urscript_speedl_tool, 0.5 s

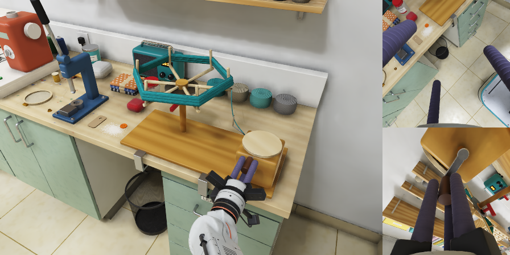R 152 539 530, 45 0 89, 0 100 0, 24. L -539 327 578, 70 63 34, 43 2 -90, 116. Camera 1452, 0 61 79, 100 0 0

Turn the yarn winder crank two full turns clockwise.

speedl(in_tool([0.102, 0.060, -0.001, -0.01, 0.01, -0.01]), a=5) # right
rq_move(212) # right
speedl(in_tool([0.000, -0.001, -0.002, 0.00, 0.00, 0.00]), a=5) # left
rq_move(0) # left
